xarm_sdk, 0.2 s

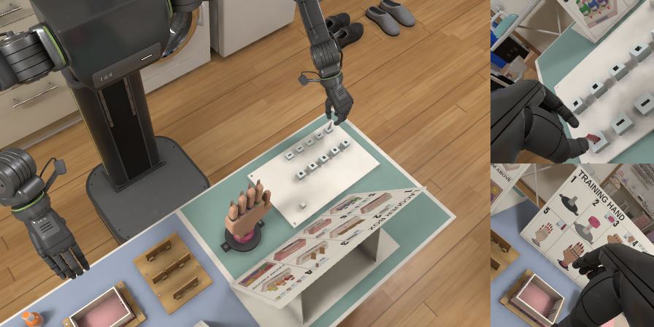R 480 -339 1045, 0 0 -100, 100 0 0, 81, tips 13 -10 103, 18 89 104, 3 90 105, -11 90 102, -24 88 86. L 482 440 860, 1 0 -100, -100 1 -1, 7, tips 12 -25 104, 13 -53 105, 5 -37 62, -8 -34 55, -18 -33 50. Base. Camera 921 -295 1880, -39 36 -85, 62 78 4
right.set_servo_cartesian([480.0, -338.6, 1045.2, -179.9, 0.1, 90.0])
right.set_gripper_position(850)
right.move_thumb(12.6, -10.4, 103.3)
right.move_index(17.8, 89.0, 104.3)
right.move_middle(3.3, 89.6, 105.3)
right.move_ring(-10.5, 89.9, 102.2)
right.move_little(-23.7, 87.8, 85.8)
left.set_servo_cartesian([481.6, 440.0, 860.1, -179.7, -0.2, -90.6])
left.set_gripper_position(74)
left.move_thumb(12.2, -25.4, 104.4)
left.move_index(12.7, -53.1, 105.2)
left.move_middle(5.4, -36.9, 62.0)
left.move_ring(-7.9, -34.0, 55.3)
left.move_little(-18.2, -33.2, 49.5)
base.move(0.0, 0.0, 0.0)

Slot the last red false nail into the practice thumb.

right.set_servo_cartesian([479.6, -338.8, 1045.3, -179.8, 0.0, 90.0])
left.set_servo_cartesian([481.1, 440.3, 842.2, -179.6, 0.0, -90.5])
left.set_gripper_position(73)
left.move_thumb(12.2, -25.5, 104.4)
left.move_index(12.2, -53.2, 105.5)
left.move_middle(5.4, -37.0, 62.1)
left.move_ring(-7.9, -34.0, 55.4)
left.move_little(-18.1, -33.2, 49.2)
